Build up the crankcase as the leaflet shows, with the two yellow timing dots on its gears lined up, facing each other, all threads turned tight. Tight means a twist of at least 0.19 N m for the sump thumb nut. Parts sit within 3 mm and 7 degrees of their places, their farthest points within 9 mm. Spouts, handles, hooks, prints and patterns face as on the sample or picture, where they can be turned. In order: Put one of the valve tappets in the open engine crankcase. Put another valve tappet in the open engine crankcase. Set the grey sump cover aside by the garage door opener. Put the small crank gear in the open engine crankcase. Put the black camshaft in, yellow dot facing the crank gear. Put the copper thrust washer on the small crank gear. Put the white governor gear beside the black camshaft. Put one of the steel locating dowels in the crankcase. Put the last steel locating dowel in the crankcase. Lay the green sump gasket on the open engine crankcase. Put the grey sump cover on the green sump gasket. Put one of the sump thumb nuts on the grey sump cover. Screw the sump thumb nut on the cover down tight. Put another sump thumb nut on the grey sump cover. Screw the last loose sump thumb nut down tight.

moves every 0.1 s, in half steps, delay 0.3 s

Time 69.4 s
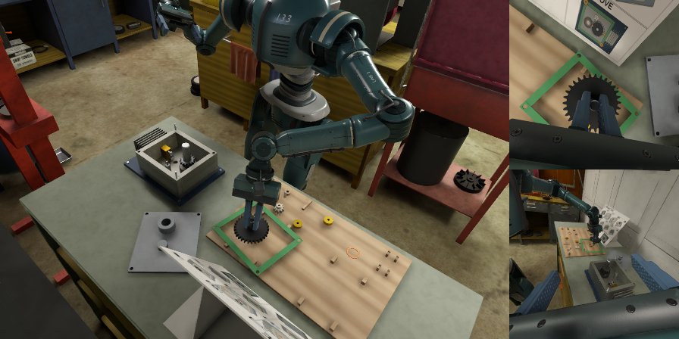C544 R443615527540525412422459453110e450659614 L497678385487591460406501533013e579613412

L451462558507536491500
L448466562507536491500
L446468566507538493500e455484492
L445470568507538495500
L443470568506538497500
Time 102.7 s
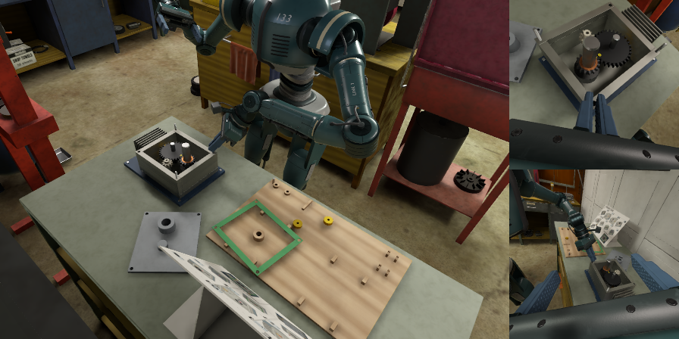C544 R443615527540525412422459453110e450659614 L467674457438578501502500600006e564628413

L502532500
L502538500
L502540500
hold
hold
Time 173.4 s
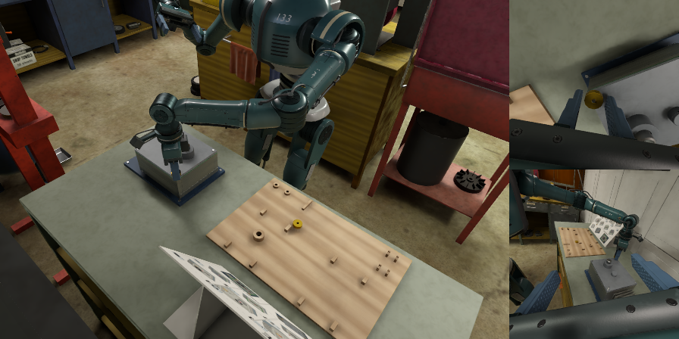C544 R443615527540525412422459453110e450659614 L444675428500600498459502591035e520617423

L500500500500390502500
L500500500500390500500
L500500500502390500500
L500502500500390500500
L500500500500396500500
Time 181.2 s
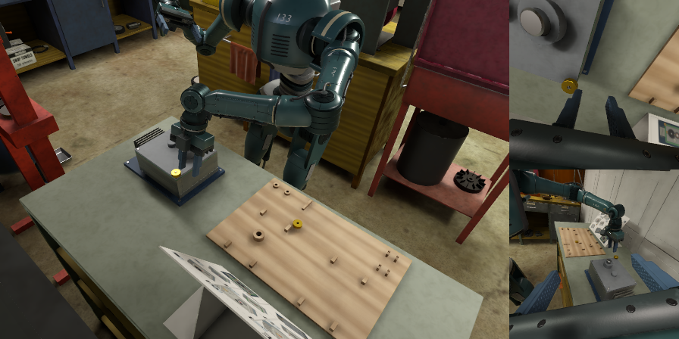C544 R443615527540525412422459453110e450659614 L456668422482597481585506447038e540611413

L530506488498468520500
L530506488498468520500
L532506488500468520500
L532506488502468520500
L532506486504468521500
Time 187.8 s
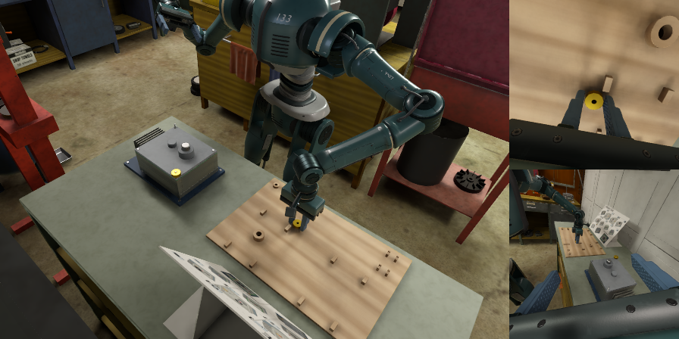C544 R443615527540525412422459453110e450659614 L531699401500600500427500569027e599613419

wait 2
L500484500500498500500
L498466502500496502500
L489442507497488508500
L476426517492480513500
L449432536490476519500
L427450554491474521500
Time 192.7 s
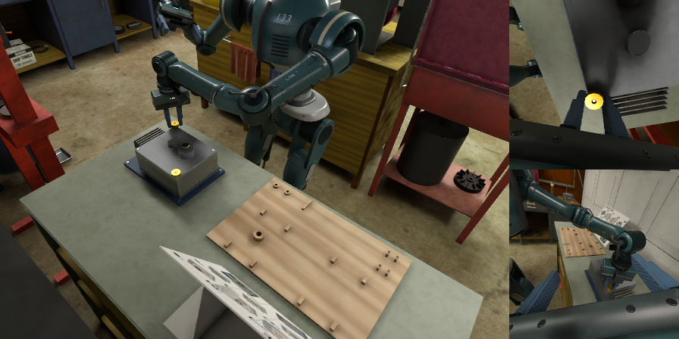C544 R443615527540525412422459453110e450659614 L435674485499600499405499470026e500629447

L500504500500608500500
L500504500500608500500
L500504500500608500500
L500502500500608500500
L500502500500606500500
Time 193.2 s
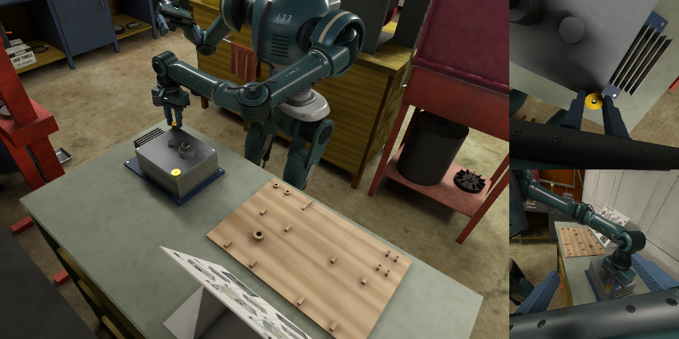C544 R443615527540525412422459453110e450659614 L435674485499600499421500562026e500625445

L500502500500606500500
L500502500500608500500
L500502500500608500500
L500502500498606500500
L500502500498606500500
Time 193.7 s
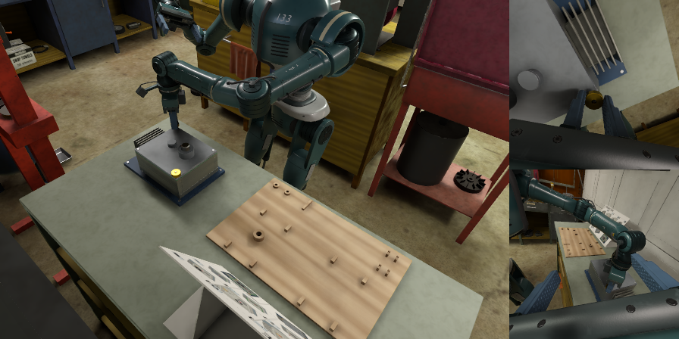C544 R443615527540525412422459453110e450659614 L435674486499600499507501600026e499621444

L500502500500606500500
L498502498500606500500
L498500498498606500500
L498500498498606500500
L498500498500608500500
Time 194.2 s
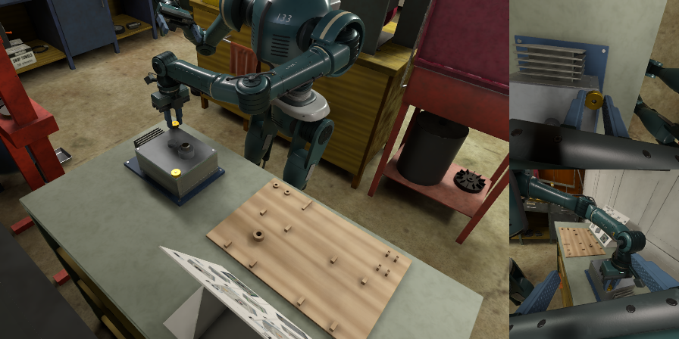C544 R443615527540525412422459453110e450659614 L435674486500600499586501551026e499618444

L498500500500608500500
L498500500498606502500
L498500500500606502500
L498500500500606500500
L496500500500606500500
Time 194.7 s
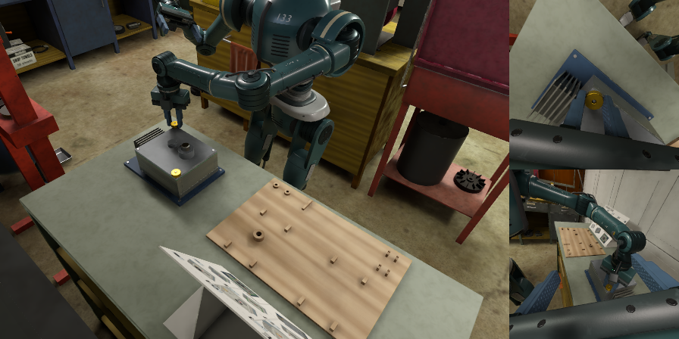C544 R443615527540525412422459453110e450659614 L436674486500600499590500457026e498615443

L496500500500606500500
L496500500500606502500
L496500500500606502500
L496500500500600502500
L496500500500564502500
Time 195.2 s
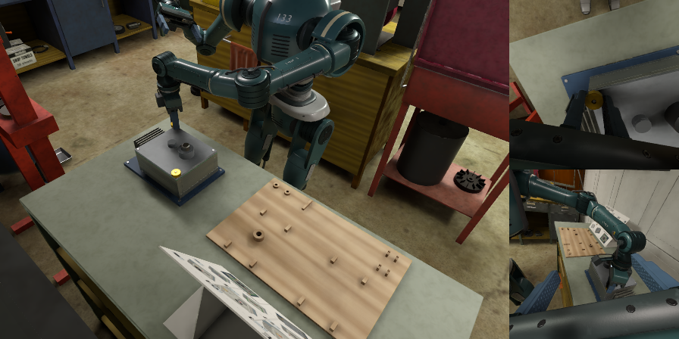C544 R443615527540525412422459453110e450659614 L436674485500600499516499401026e498614443

L496500500500524502500
hold
L496500500500500502500
L496500500500500502510
L496500500500500502509
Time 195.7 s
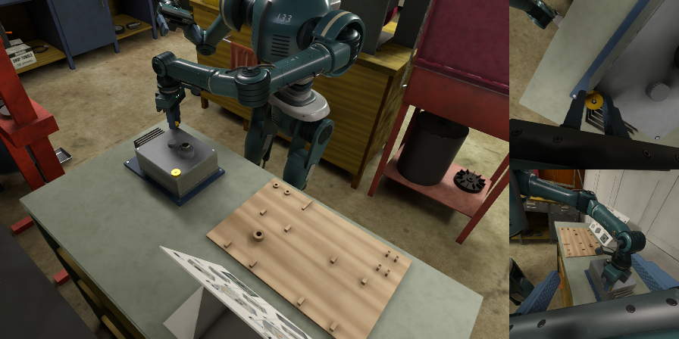C544 R443615527540525412422459453110e450659614 L436674485500600499468499405026e498613443

hold
hold
L500498502500492500500
L500500502500454500500
L500500500500414500500
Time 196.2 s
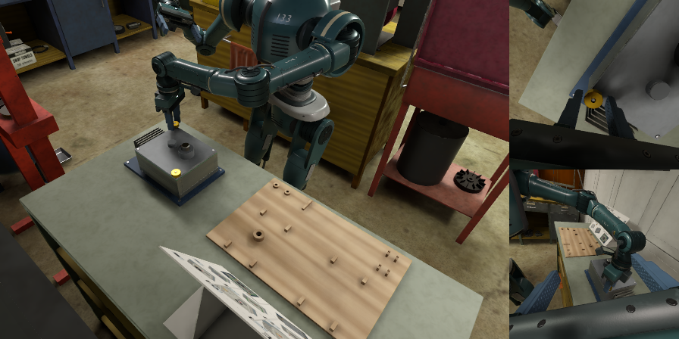C544 R443615527540525412422459453110e450659614 L435675485499600499468499405035e498613443

L502500500500394500500e502512500
L500500500500390500500
L500500500502390500500
L500500500502390500500
L500500500500390500500
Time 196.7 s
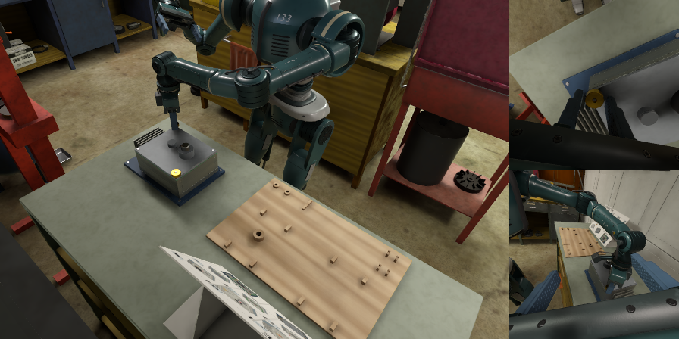C544 R443615527540525412422459453110e450659614 L435674485499600498538499408035e498615443

L500500500500390500500
L500500500500390500500
L502502498500390500500
L500502500500390500500
L500500500502390500500e502514500
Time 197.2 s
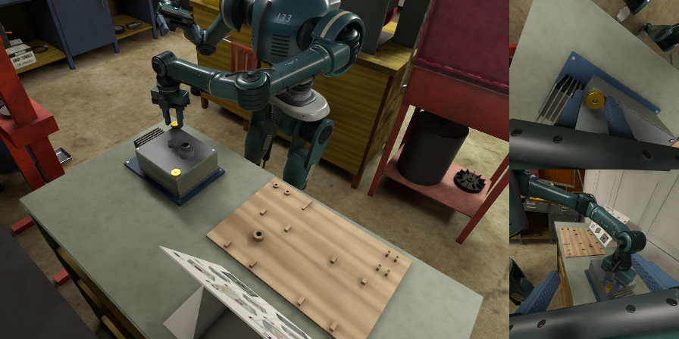C544 R443615527540525412422459453110e450659614 L435674485499600499599500483035e498616444

L500500500502390500500
L500500500500390500500
L500500500500390500500
L500500500500390500500
L500500498500390500500e502514502
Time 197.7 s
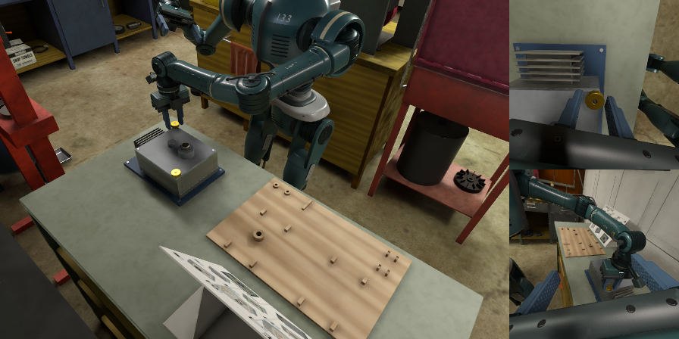C544 R443615527540525412422459453110e450659614 L435674485500600499567501574035e499619444

L500500500500390500500
L502502500500390500500
L500502500500390500500
L500500500500390500500
L500500500500390500500e501522508
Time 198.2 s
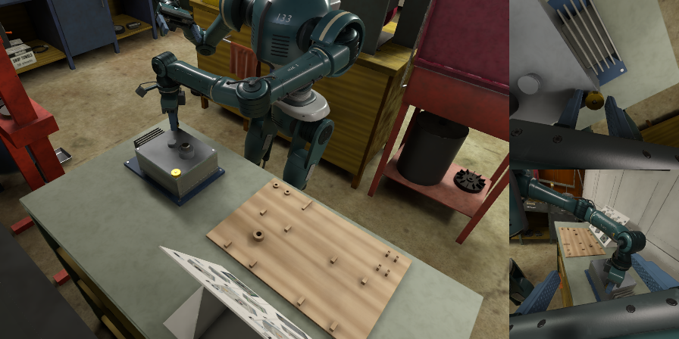C544 R443615527540525412422459453110e450659614 L435674485499600499473501596035e499622444

L500500500500390500500
L500502500500390500500
L500500500500390500500
L500500500500396500500
L502500500500434500500
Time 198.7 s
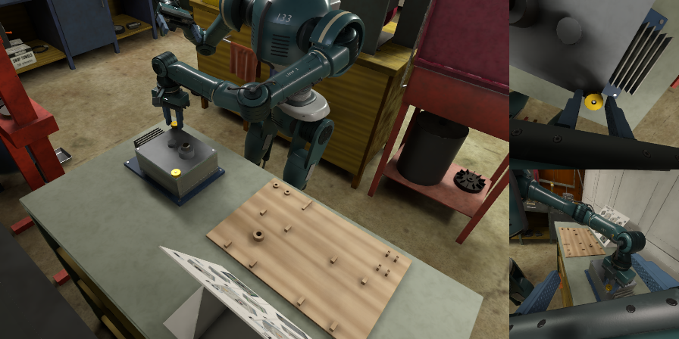C544 R443615527540525412422459453110e450659614 L435674485499600499404500529035e500627446

L500500500500474500500
hold
L500500500500500500488
L500500500500502500500
hold
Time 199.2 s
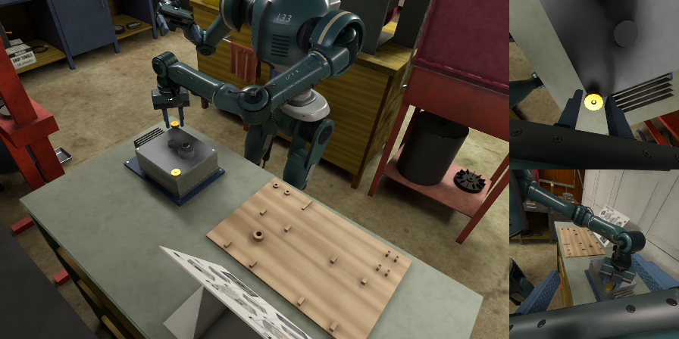C544 R443615527540525412422459453110e450659614 L435674485499600499402499479035e500629447

hold
L500500500500508500500
L500500500500546500496
L500500500500586500500
L500500500500606500500
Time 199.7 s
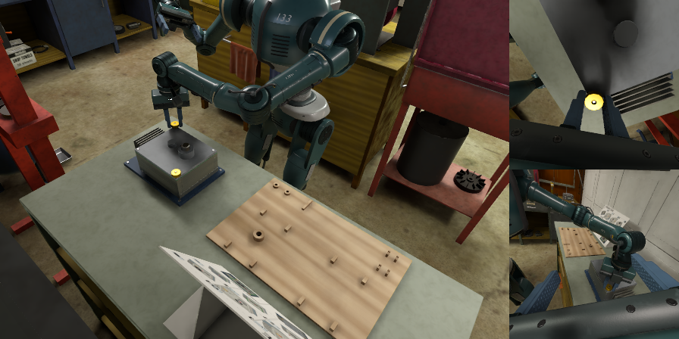C544 R443615527540525412422459453110e450659614 L435674485499600499402499482026e500628446

L500500500500610500500
L500500500500612500500
L500500500498612500500
L500500500498612500500
L500498500500612500500
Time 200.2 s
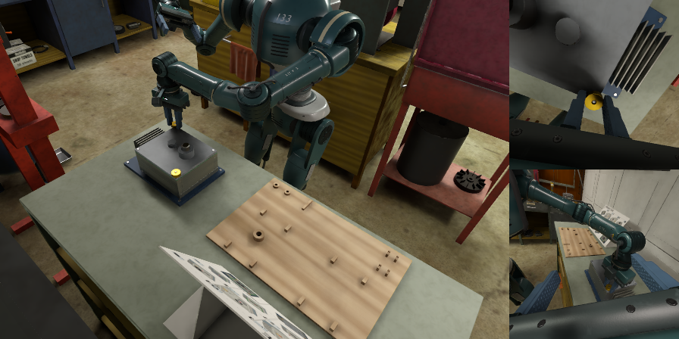C544 R443615527540525412422459453110e450659614 L435674485499600499425500566026e500624445

L500498500500612500500
L500498500498612500500
L500498500498612500500
L500498500500612500500
L500498498500612500500
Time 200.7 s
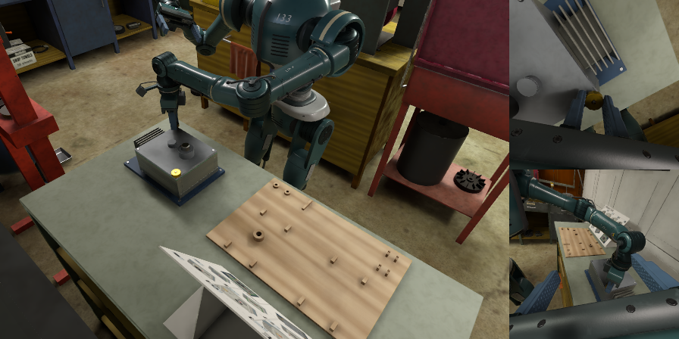C544 R443615527540525412422459453110e450659614 L435675486499600499517501598026e499620444

L500498498498612500500
L500498498498610500500
L498498498500610500500
L498498498500612500500
L498498498498612502500
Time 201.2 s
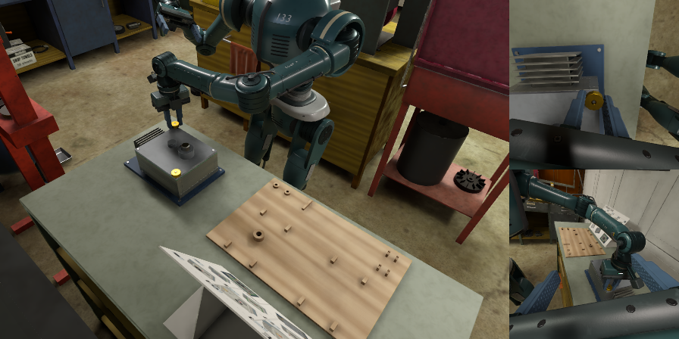C544 R443615527540525412422459453110e450659614 L435675486500600499593501537026e499617444

L498496498498612502500
L498496498500612500500
L496496498500612500500
L496496500500612502500
L496496500500612502500
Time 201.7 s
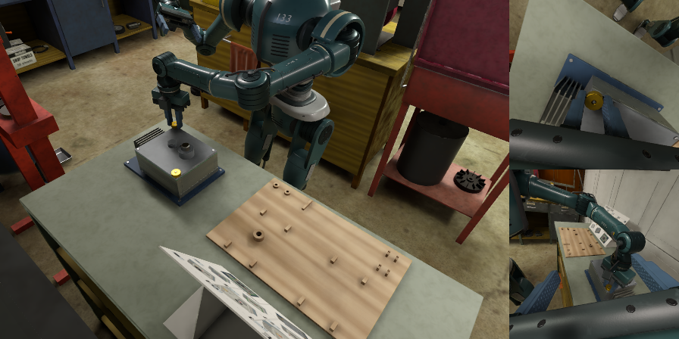C544 R443615527540525412422459453110e450659614 L436675486500600499580499440026e498615443

L496496500500612502500
L496496500500610502500
L496496500500604502500
L496496500500566502500
L496496501500526502500
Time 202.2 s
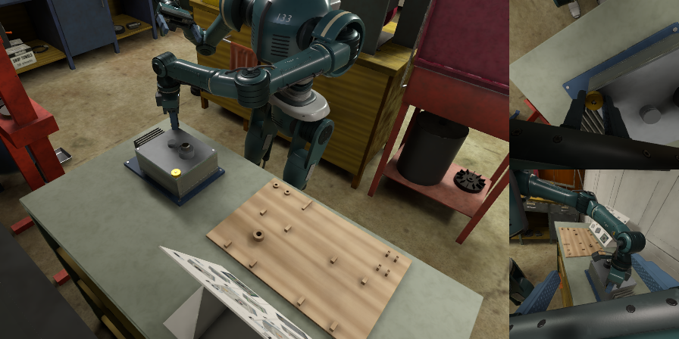C544 R443615527540525412422459453110e450659614 L436675485500600499491499400026e498613443

hold
hold
L496496501500498502510
L496496501500498502509
hold
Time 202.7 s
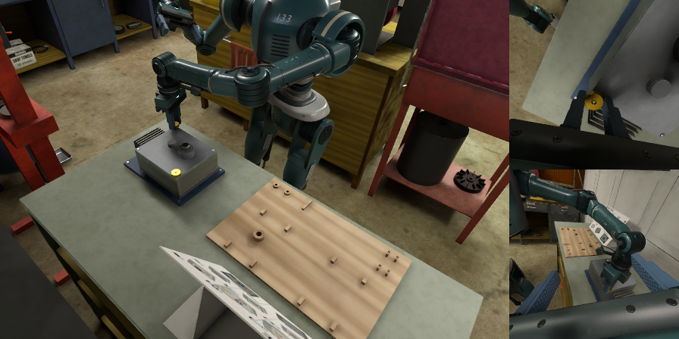C544 R443615527540525412422459453110e450659614 L436675485500600499462499408026e498613443

hold
L500500500500492500500
L500500500500456500500
L500500500500416500500
L500500500502394500500e504516499
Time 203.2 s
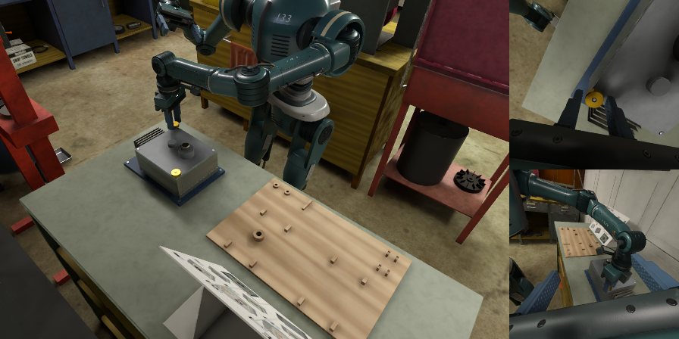C544 R443615527540525412422459453110e450659614 L435674485499600499464498407035e498612443

L500500500502390500500
L502502498500390500500
L500500500500390500500
L500500500500390500500
L500500500500390500500
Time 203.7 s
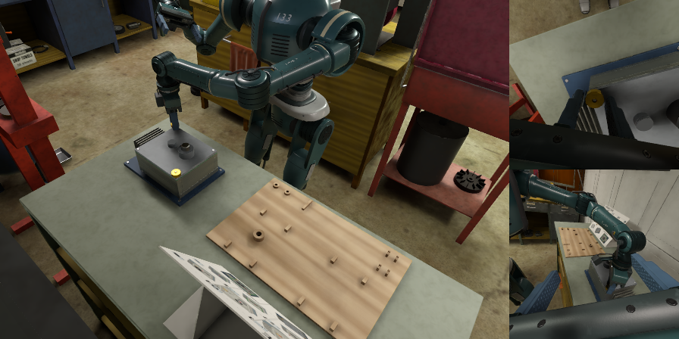C544 R443615527540525412422459453110e450659614 L435674485500600499550499414035e498615443

L500502500500390500500
L500500500500390500500
L500500500500390500500
L500500500500390500500
L500500500500388502500
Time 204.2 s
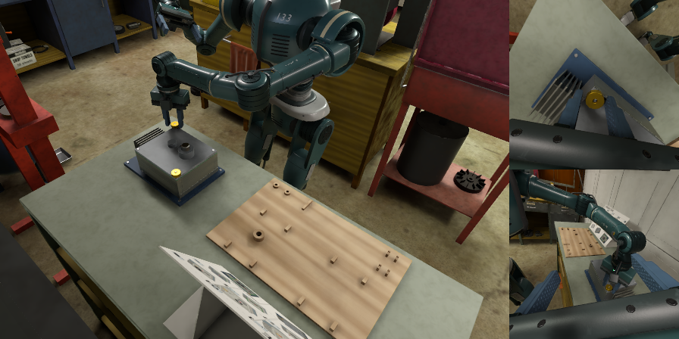C544 R443615527540525412422459453110e450659614 L435674485500600498600500496035e498616444

L500500500500388502500
L502500500502390500500
L500500500502390500500e502518502
L500500500500390500500
L500502500500390500500
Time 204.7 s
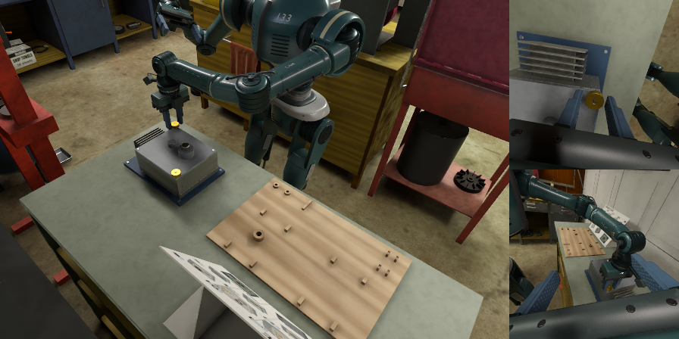C544 R443615527540525412422459453110e450659614 L435674486499600499556501583035e499618444

L500500500500390500500
L500500500500390500500
L500500500500390500500
L500502500500390500500
L502502500500390500500
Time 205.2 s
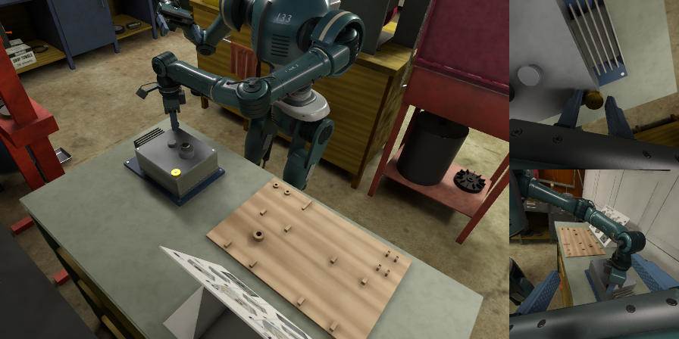C544 R443615527540525412422459453110e450659614 L435674485499600499460501592035e499622445

L500500500500390500500e503520506
L500500500500390500500
L500500500500398500500
L500500500500434500500
hold
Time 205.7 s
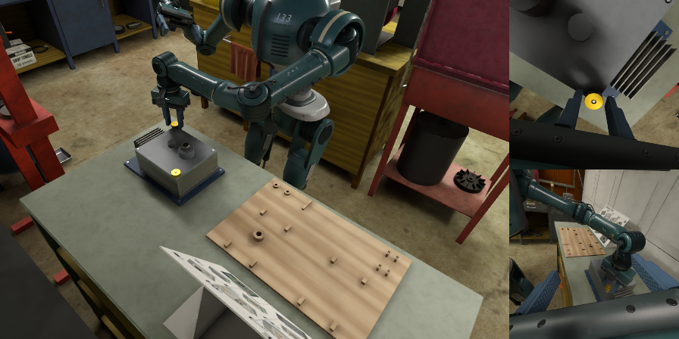C544 R443615527540525412422459453110e450659614 L435674485499600499401500515035e500626446

hold
L500500500500500500488
hold
hold
hold
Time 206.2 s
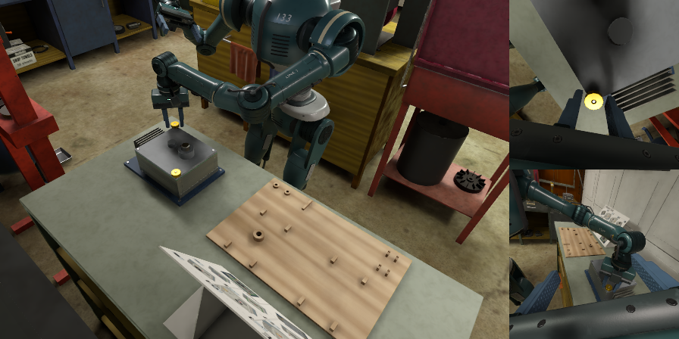C544 R443615527540525412422459453110e450659614 L435674485499600499401499486033e500628446

L500500500500508500500
L500500500500546500496
L500500500500586500500
L500500500500606500500
L500500500500610500500
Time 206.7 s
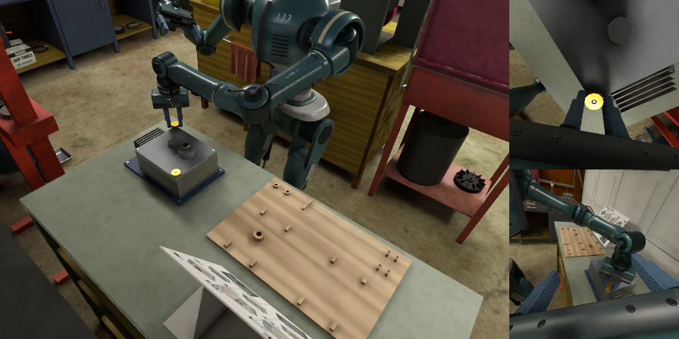C544 R443615527540525412422459453110e450659614 L435674486500600499400500499026e500627446

L500498500500610500500
L500498500500610500500
L500498500500610500500
L500498500500610500500
L500498500500610500500
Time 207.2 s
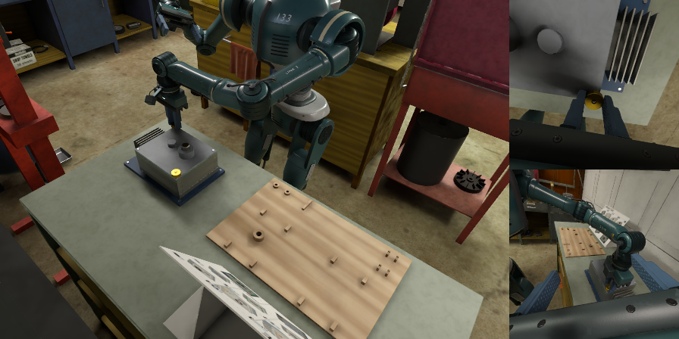C544 R443615527540525412422459453110e450659614 L435675485500600499445501583026e499623445

L500498500500610500500
L498498500500610500500
L498498500500610500500
L498498500500610500500
L498498500500610500500
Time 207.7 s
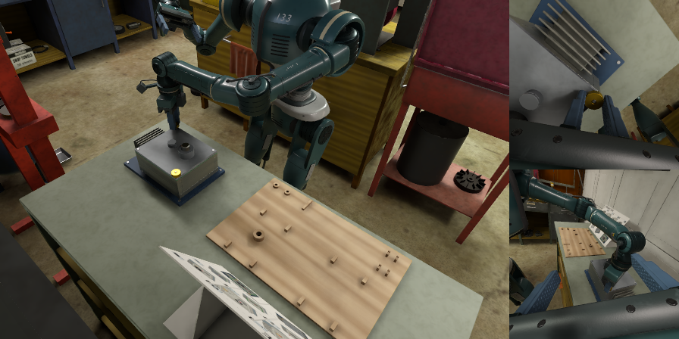C544 R443615527540525412422459453110e450659614 L435675486500600499540501591026e499619444

L498496500500610500500
L498496500500610502500
L498496500500610502500
L498496500500610500500
L498496500500610502500
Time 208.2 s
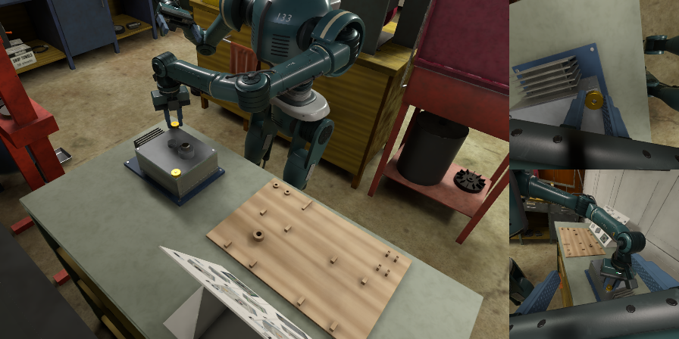C544 R443615527540525412422459453110e450659614 L435675486500600499599500515026e499616443

L498496500500610502500
L498496500498610502500
L498496500500612502500
L496496500500612500500
L496496500500610500500
